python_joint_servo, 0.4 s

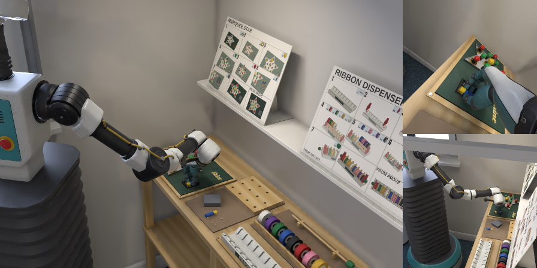R joints 15 39 63 71 -67 -68, 436 -467 33, 0 -1 -100, 74 67 -1, 10, tips 16 34 124, 24 59 125, 7 58 125, -10 43 56, -22 42 51. Torso joints 447. Base. Camera -1136 -769 1160, 86 15 -49, 17 -98 1
arm.servo_j([0.264, 0.686, 1.104, 1.245, -1.165, -1.184])
arm.gripper.move(0.010)
arm.move_thumb(0.016, 0.034, 0.124)
arm.move_index(0.024, 0.059, 0.125)
arm.move_middle(0.007, 0.058, 0.125)
arm.move_ring(-0.010, 0.043, 0.056)
arm.move_little(-0.022, 0.042, 0.051)
torso.move(0.447)
base.move(0.000, 0.000, 0.000)

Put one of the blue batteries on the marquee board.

arm.servo_j([0.278, 0.675, 1.073, 1.239, -1.160, -1.206])
arm.move_thumb(0.016, 0.033, 0.124)
arm.move_index(0.024, 0.060, 0.125)
arm.move_middle(0.007, 0.059, 0.125)
arm.move_ring(-0.011, 0.043, 0.056)
